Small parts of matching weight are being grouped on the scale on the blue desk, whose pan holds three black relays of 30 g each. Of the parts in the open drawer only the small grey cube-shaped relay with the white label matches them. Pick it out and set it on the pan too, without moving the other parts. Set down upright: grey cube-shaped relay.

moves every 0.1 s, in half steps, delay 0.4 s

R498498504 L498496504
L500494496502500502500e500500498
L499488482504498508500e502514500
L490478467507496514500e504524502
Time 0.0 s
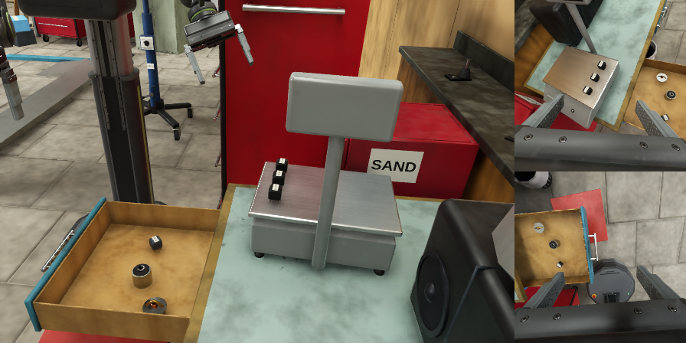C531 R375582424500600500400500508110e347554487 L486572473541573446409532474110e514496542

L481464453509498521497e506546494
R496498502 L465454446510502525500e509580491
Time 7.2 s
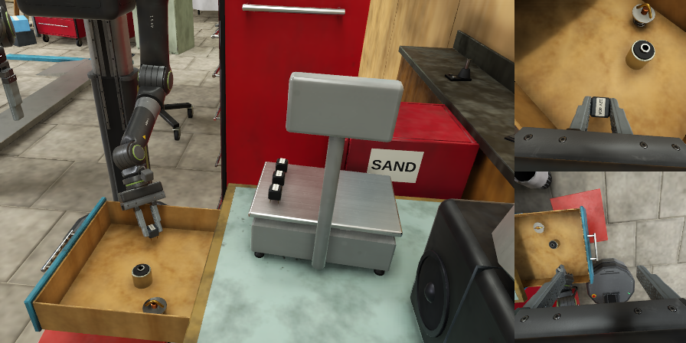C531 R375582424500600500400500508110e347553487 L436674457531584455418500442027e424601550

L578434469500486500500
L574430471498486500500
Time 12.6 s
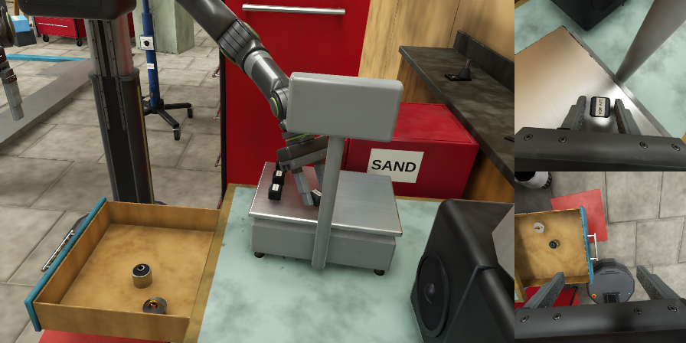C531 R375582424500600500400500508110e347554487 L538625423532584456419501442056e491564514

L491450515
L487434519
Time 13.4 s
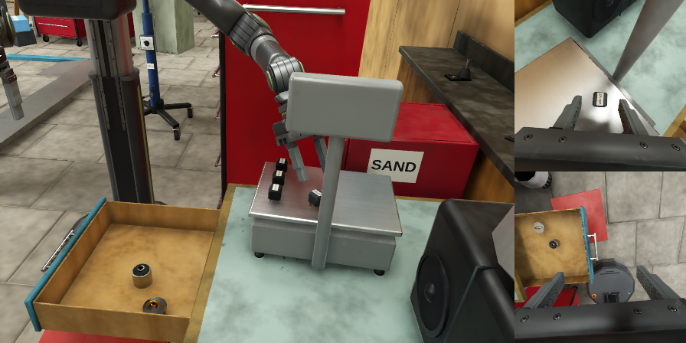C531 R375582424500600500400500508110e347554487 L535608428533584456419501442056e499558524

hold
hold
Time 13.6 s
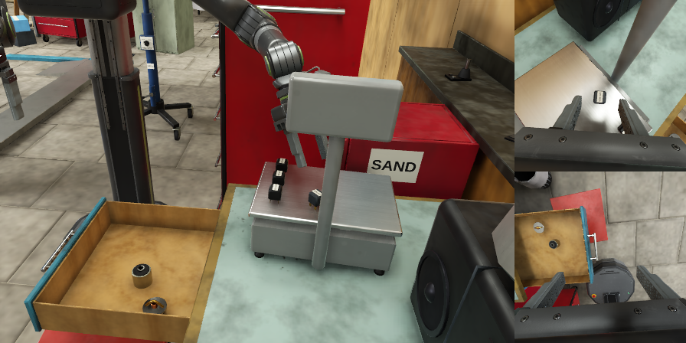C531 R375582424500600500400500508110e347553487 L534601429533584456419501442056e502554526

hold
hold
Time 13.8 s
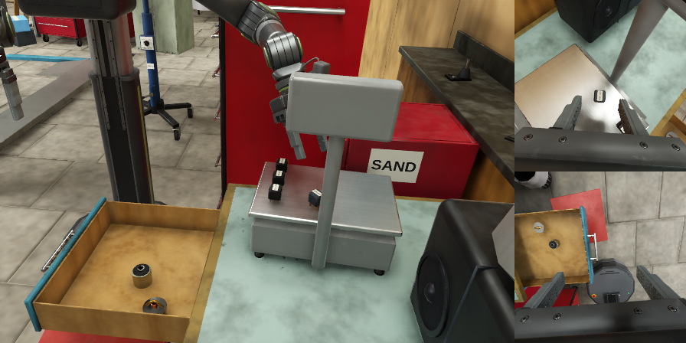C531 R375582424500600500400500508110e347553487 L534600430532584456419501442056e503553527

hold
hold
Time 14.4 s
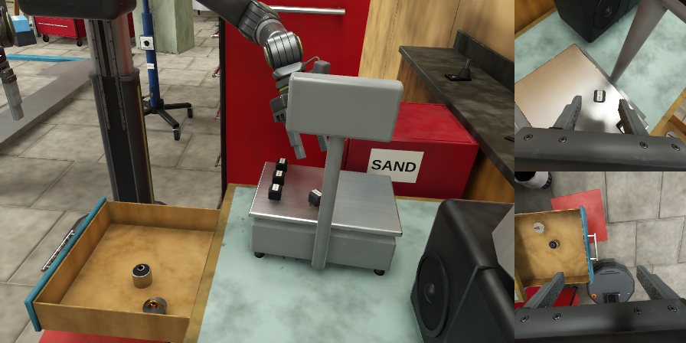C531 R375582424500600500400500508110e347554487 L534600430532584456419501442056e503553527

hold
hold
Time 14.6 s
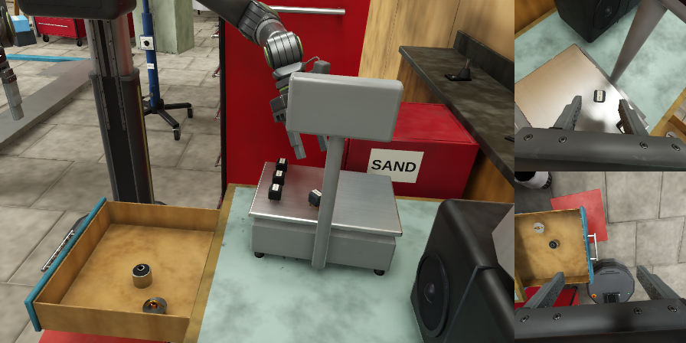C531 R375582424500600500400500508110e347554487 L534600430532584456419501442056e503553527

done
